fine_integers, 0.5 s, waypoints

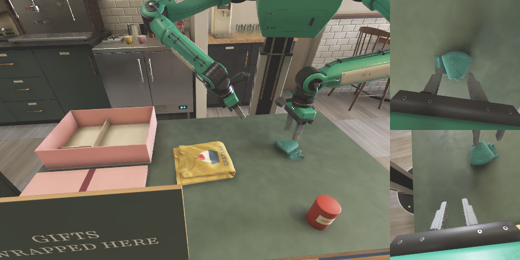R 440 -176 120, -17 55 -82, 96 29 -1, 30. L 497 19 93, 3 0 -100, -96 -28 -3, 50. Base. Camera 1126 -215 541, -77 -18 -61, -22 98 -2
44044,-17577,11978,-15564,-20840,-4846,2974,49668,1891,9300,-25021,18672,-378,5041,0,0,0

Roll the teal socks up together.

44052,-17581,11972,-15565,-20840,-4841,2974,46822,1135,6744,-22769,18779,-2292,4741,-13,17,3
